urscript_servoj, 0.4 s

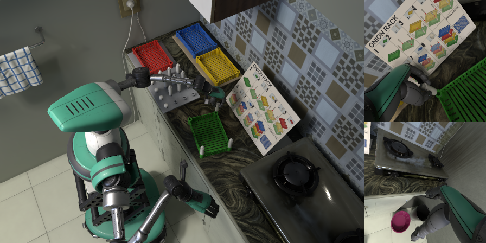R joints 122 106 -77 132 -101 100 -130, 341 -429 1143, 0 1 -100, 86 -51 0, 96, tips 15 -12 123, 21 106 124, 4 106 125, -13 107 122, -28 104 102. L joints 75 30 -59 82 46 -75 36, 649 120 969, 0 0 -100, -99 12 0, 12, tips 15 -33 124, 24 -60 126, 6 -62 125, -10 -42 56, -22 -42 51. Torso joints 254. Base. Camera 143 -824 2438, 17 52 -84, 95 -32 -1
servoj([2.1227, 1.8420, -1.3489, 2.3015, -1.7616, 1.7429, -2.2605]) # right
rq_move(0) # right
set_thumb([0.015, -0.012, 0.123]) # right
set_index([0.021, 0.106, 0.124]) # right
set_middle([0.004, 0.106, 0.125]) # right
set_ring([-0.013, 0.107, 0.122]) # right
set_little([-0.028, 0.104, 0.102]) # right
servoj([1.3033, 0.5263, -1.0328, 1.4240, 0.7983, -1.3127, 0.6341]) # left
rq_move(222) # left
set_thumb([0.015, -0.033, 0.124]) # left
set_index([0.024, -0.060, 0.126]) # left
set_middle([0.006, -0.062, 0.125]) # left
set_ring([-0.010, -0.042, 0.056]) # left
set_little([-0.022, -0.042, 0.051]) # left
set_torso([0.254])
set_base([0.000, 0.000, 0.0000])

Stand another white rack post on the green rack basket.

servoj([2.1218, 1.8438, -1.3504, 2.3011, -1.7623, 1.7407, -2.2618]) # right
servoj([1.2599, 0.5651, -1.0441, 1.4514, 0.7998, -1.2313, 0.6610]) # left
rq_move(255) # left
set_thumb([0.017, -0.050, 0.119]) # left
set_index([0.022, -0.052, 0.123]) # left
set_middle([0.005, -0.054, 0.122]) # left
set_ring([-0.011, -0.042, 0.056]) # left
set_base([0.000, 0.000, -0.0002])
